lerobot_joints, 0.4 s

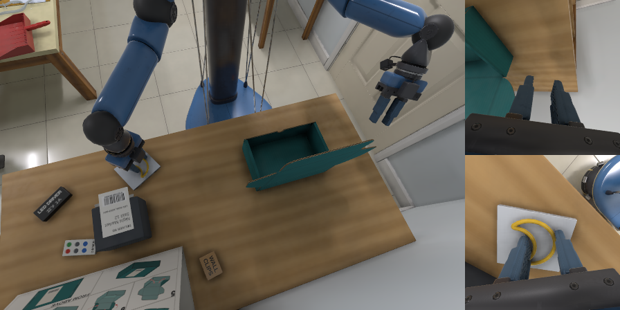R joints 33 9 78 0 -87 -85, 420 -440 20, 0 0 -100, -78 62 0, 38. L joints 20 1 103 27 -80 -45, 532 272 148, 51 -30 -81, 46 89 -4, 28. Torso joints 785. Base. Camera 712 -263 699, -32 15 -93, 29 95 6
{"right_j1.pos": 33.5, "right_j2.pos": 8.8, "right_j3.pos": 78.3, "right_j4.pos": 0.1, "right_j5.pos": -86.9, "right_j6.pos": -84.9, "right_grip.pos": 41, "left_j1.pos": 19.9, "left_j2.pos": 1.1, "left_j3.pos": 103.0, "left_j4.pos": 27.5, "left_j5.pos": -80.4, "left_j6.pos": -45.1, "left_grip.pos": 30, "t1.pos": 785.4, "forward.pos": 0.0, "left.pos": 0.0, "turn_left.pos": 0.0}

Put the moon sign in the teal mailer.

{"right_j1.pos": 33.4, "right_j2.pos": 8.0, "right_j3.pos": 86.5, "right_j4.pos": 0.0, "right_j5.pos": -94.3, "right_j6.pos": -84.9, "right_grip.pos": 0, "left_j1.pos": 19.9, "left_j2.pos": 1.1, "left_j3.pos": 103.0, "left_j4.pos": 27.4, "left_j5.pos": -80.4, "left_j6.pos": -45.1, "left_grip.pos": 30, "t1.pos": 785.3, "forward.pos": 0.0, "left.pos": 0.0, "turn_left.pos": 0.0}
